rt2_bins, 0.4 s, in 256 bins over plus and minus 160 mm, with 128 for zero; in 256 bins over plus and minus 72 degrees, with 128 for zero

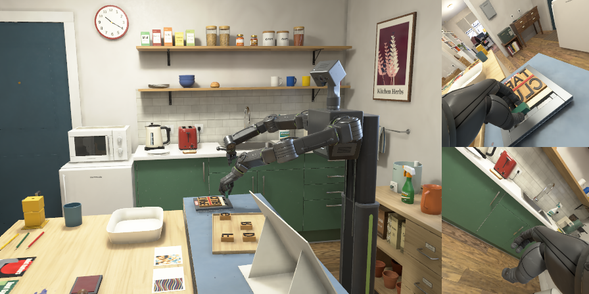R 455 -682 93, -4 -13 -99, -25 -96 14, 38, tips 13 14 104, 20 64 105, 5 64 105, -9 34 55, -18 33 50. L 580 -70 69, -1 -14 -99, -100 5 1, 8, tips 12 -29 104, 20 -50 105, 5 -51 105, -9 -35 47, -18 -35 43. Base. Camera 877 1715 610, -15 -98 -16, -99 15 -1

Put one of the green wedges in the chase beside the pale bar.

0 128 128 128 128 128 128 134 128 128 128 128 128 128 128 128 128 128 128 128 128 128 128 130 106 125 127 128 130 255 128 128 128 128 128 128 128 128 128 128 128 128 128 128 128 128 128 128
